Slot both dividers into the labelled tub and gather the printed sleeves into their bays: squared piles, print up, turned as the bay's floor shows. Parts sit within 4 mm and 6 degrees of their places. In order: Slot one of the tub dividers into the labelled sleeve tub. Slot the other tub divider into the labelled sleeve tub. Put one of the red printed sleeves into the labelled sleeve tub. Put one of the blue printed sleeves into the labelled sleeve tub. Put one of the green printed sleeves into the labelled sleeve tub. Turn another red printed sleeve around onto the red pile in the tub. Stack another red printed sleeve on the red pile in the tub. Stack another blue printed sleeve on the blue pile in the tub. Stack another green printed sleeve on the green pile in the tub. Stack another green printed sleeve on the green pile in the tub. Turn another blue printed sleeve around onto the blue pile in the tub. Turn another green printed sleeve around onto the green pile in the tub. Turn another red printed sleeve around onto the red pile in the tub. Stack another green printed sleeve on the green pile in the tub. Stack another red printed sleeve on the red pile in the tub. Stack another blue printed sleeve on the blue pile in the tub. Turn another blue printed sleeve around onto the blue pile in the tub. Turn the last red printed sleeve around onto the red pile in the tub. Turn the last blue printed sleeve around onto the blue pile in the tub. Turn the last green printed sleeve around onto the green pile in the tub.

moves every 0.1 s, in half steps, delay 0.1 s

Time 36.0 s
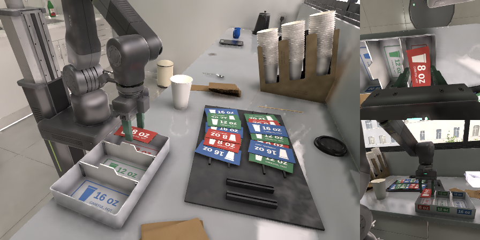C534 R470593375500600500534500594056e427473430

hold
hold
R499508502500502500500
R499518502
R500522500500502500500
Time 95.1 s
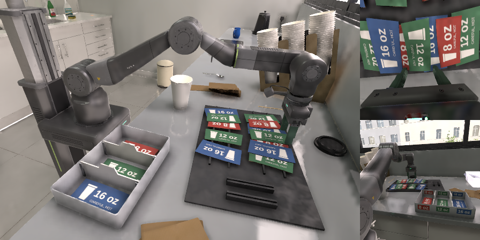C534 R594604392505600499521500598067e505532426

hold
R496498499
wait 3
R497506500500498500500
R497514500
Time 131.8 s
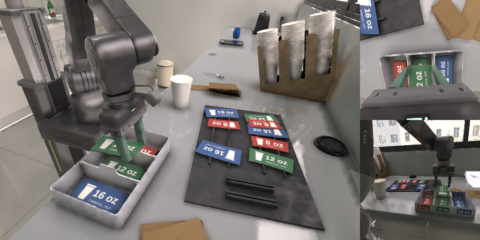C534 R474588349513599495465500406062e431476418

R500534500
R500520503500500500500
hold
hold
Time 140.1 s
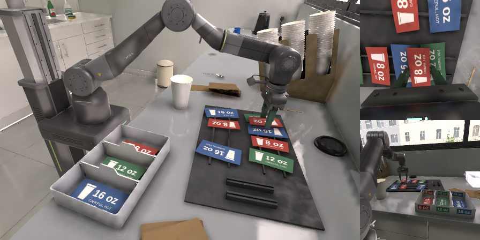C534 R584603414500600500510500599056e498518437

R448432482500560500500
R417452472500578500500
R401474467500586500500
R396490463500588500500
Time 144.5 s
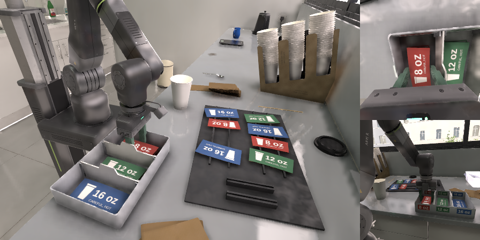C534 R470607375500600500465500406056e437476422

hold
hold
hold
R500500500
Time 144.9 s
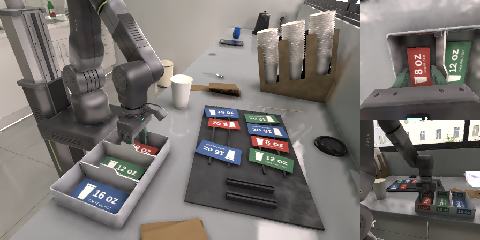C534 R470608375500600500465500406059e438477422

hold
hold
hold
R499476502
R499450502
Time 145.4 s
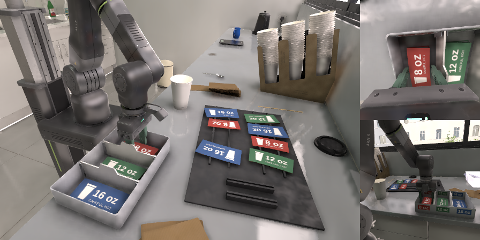C534 R470608375500600500465500406059e438477422

R497428503
R503418503500496500500
R528424497502468501500
R556444494502438501503
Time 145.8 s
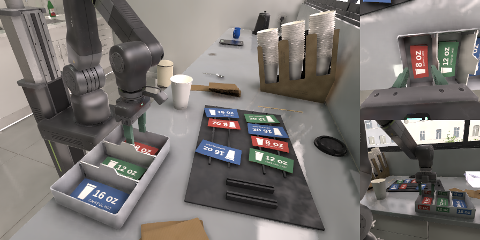C534 R470596375500600500466499406059e428473429

R582474491500424503500
R598496489500420503500
R604506489500420503500
R602506487499420502500
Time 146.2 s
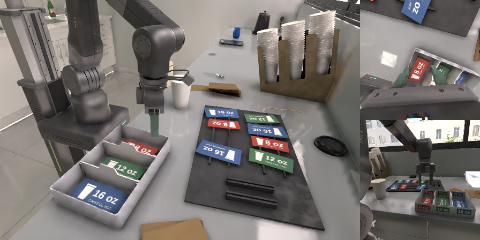C534 R487587373498600500519500402061e435475427

R601504489497420500500
R601504489497420500500
R601506489497420500500
R601506489499420502503
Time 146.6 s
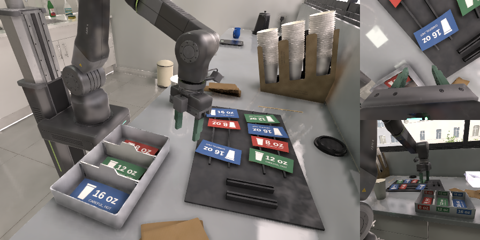C534 R510588370497600497572500431062e451481422

R601504489497420500500
R601504489497420500500
R600504490497420500500
R601506489497420497500
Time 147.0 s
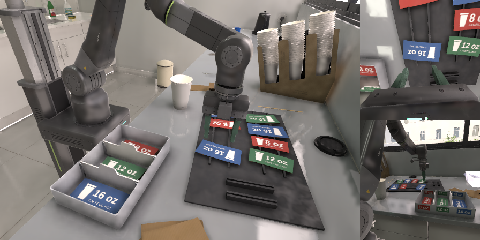C534 R530589368498600494597500478062e466490419

R601506489497420497500
R601504489497420497500
R601504489497420497500
R600506488497420497500
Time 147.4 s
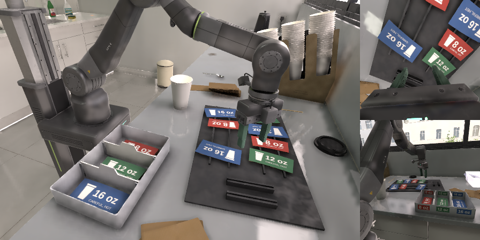C534 R556591365503600493589500545065e480502416

R597510488498422496503
R590518490500428497500
R567534493500450497500
R542548495498476499500
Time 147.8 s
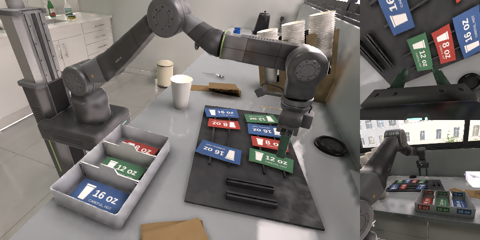C534 R578594362508600495550500587065e494520412

R520546498498492499503
R507538501
R500520500
hold
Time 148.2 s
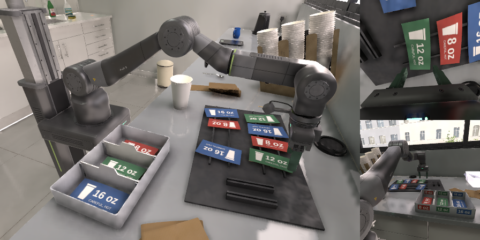C534 R584604361509600496539500592068e500530411

hold
hold
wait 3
R496498502
hold
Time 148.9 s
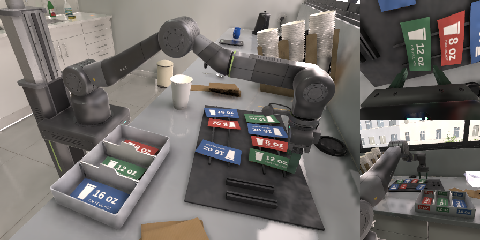C534 R584605361509599496540500592068e500530411

hold
hold
R500506500
R502512501500498500500
R500514500
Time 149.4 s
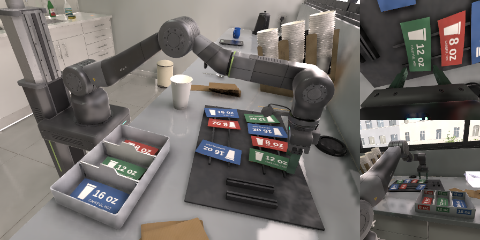C534 R584605361509599496540500592068e500530410

R499510502
hold
hold
R499500502500500500497
hold
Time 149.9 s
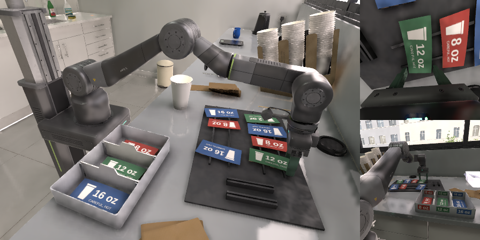C534 R584608361509599496539500592068e500532410

hold
hold
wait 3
R497500500501500498497
hold
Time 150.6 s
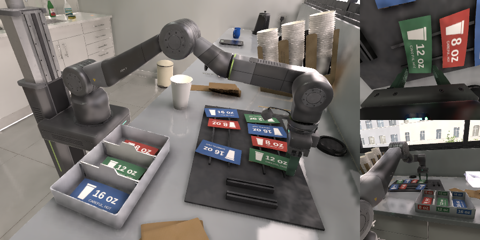C534 R584608361509599496539500592065e500532410

R497500500500500500497
hold
hold
R499496502
R499486502
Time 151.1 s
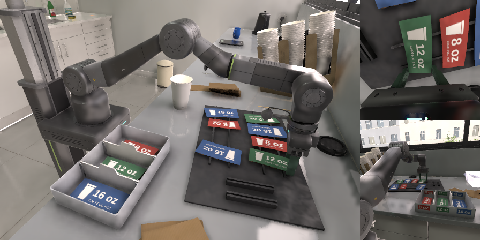C534 R584608361509599496539500592062e500532410

R497470500
R494444501500500497500
R489424501
R466418498
